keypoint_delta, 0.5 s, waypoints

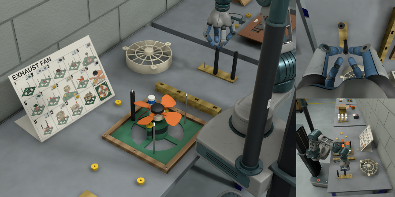R 297 1051 1697, 0 100 0, -99 0 -14, 30, tips 0 -24 157, 24 0 157, 0 24 157, -24 0 157. Base. Camera 2024, 0 63 78, 100 0 0

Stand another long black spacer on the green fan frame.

R500528499495500499504500501t500501500i499500500m500499500r500500500 B500500500
